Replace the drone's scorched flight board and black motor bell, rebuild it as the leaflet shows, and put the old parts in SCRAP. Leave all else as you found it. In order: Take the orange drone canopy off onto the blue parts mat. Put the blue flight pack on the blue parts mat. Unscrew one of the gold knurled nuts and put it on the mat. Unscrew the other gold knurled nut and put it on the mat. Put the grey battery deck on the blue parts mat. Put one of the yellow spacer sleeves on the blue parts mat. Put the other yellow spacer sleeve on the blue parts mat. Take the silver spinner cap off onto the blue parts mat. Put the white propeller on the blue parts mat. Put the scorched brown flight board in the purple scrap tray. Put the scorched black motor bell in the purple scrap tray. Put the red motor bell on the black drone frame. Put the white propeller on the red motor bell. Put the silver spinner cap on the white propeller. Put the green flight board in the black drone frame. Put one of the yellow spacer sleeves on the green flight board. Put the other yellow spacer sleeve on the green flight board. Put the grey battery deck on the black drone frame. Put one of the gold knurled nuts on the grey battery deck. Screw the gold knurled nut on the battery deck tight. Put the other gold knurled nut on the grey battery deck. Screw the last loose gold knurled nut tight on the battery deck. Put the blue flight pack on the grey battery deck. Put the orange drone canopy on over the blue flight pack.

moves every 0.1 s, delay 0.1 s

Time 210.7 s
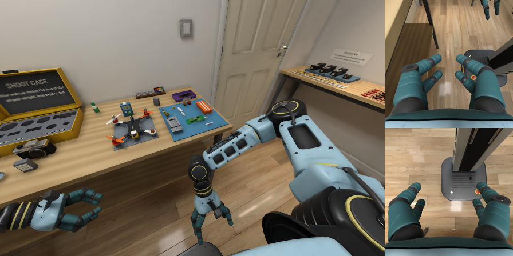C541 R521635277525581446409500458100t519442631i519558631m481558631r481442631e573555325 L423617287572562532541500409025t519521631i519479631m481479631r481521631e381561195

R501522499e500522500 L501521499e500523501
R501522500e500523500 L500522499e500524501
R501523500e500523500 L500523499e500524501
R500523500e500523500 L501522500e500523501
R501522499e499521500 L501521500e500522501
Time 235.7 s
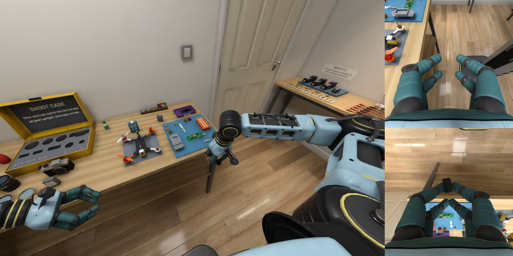C541 R528617334494599513410500457004t519491630i519511631m481506632r481495632e605556306 L423613287572562532541500409025t519521631i519479631m481479631r481521631e381562195

R501476499e499475501 L501476499e500475501
R501479499e499475501 L501479499e500476502
R501483499e499479501 L501483499e500480502
R500488500e499485501 L500488499e500487502
R500492499e499492501 L500492499e500492501
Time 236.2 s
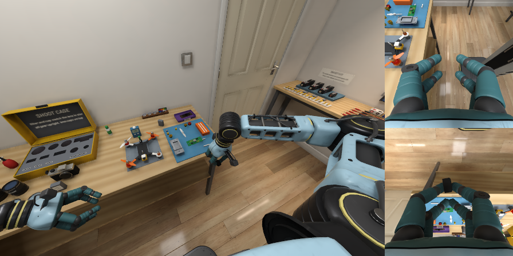C541 R528619334494599513410500457004t519491630i519511631m481506632r481495632e605556306 L423615287572562532541500409025t519521631i519479631m481479631r481521631e381562195

R500495499
R501497499
hold
hold
hold
B501500500
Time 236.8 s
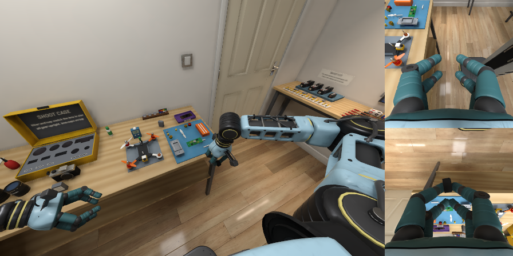C541 R528619334494599513410500457004t519491630i519511631m481506632r481495632e605556306 L423615287572562532541500409025t519521631i519479631m481479631r481521631e381562195

B505500500
B513500500
B523500500
B532500500
B540500500
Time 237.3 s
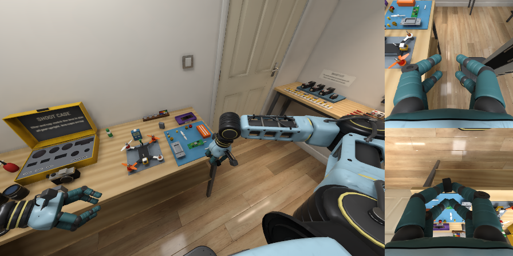C541 R528619335494599513410500457004t519491630i519511631m481506632r481495632e605556306 L422615287571562532541500409025t519521631i519479631m481479631r481521631e381562195

B547500500
B552500500
Rt500505498i500490496 B555500500
B557500500
B558500500
